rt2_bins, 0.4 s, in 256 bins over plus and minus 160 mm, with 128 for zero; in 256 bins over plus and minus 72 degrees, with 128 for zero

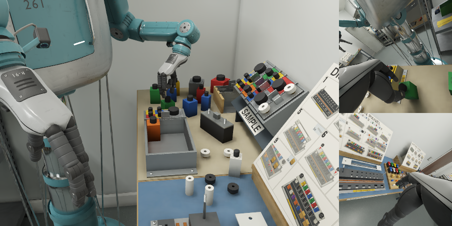R 507 -253 272, 0 0 -100, 100 0 0, 96, tips 15 -12 123, 21 106 124, 4 106 125. L 190 341 96, 0 0 -100, -6 100 0, 18, tips 15 -24 125, 15 -70 126, 6 -44 75. Base. Camera 814 -390 512, -57 68 -46, 77 64 -1

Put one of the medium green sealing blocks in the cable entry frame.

0 128 128 128 128 128 128 0 128 128 128 128 128 128 128 128 128 128 128 114 128 128 128 206 128 128 128 128 128 128 128 128 128 128 128 128
